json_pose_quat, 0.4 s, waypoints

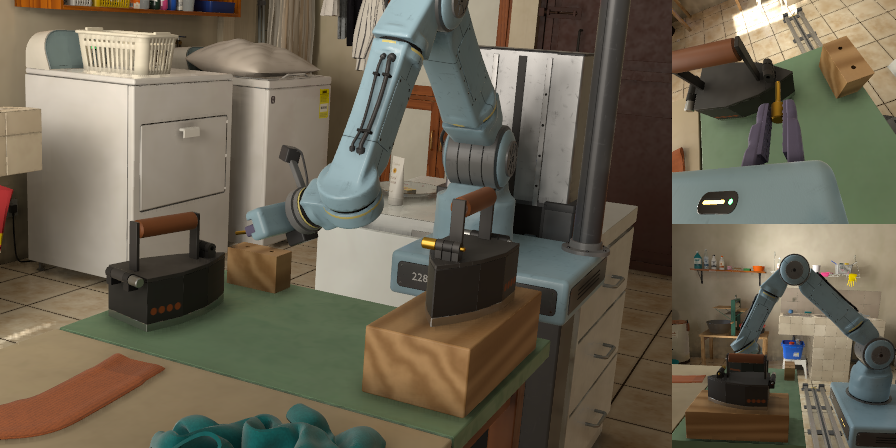R 496 -189 143, -21 -87 -44, -98 22 4, 13. Base. Camera 1660 542 467, -87 -45 -22, -47 88 6
{"arm": {"position": [0.496, -0.189, 0.143], "rotation": [0.425, 0.539, -0.654, 0.319], "gripper": 0.013}, "base": [0.000, 0.000, 0.000]}

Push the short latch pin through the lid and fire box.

{"arm": {"position": [0.513, -0.198, 0.105], "rotation": [0.504, 0.480, -0.609, 0.381], "gripper": 0.000}}
